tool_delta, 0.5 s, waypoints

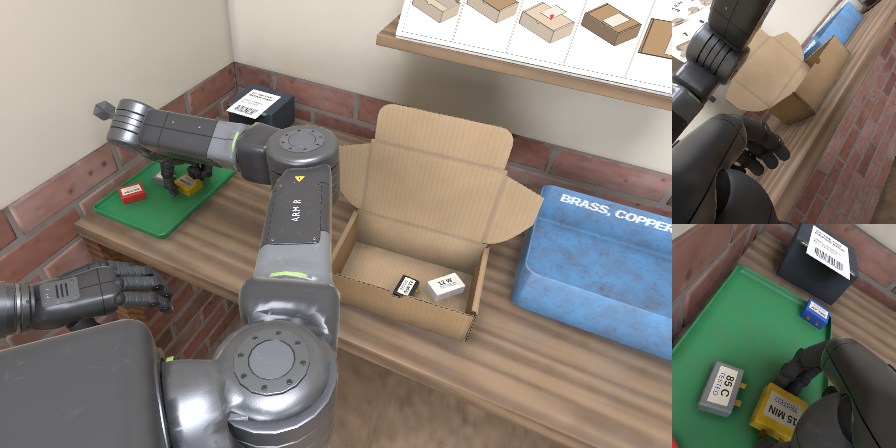R -277 594 757, -11 99 7, 53 0 85, 47, tips 15 16 125, 24 77 126, 6 77 125, -10 40 66, -21 39 59. L -246 552 393, 40 85 34, -81 50 -31, 60, tips 15 -10 125, 21 -84 125, 4 -84 125, -13 -85 121, -28 -87 109. Base. Camera 614, 3 68 74, 100 -4 0

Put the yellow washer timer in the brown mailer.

R500500500500500500494t500502500i500498500m500494500r500500500l500500500 L500500500500500500501t500500500i501499500m500500500r500500500l500500500 B500500500
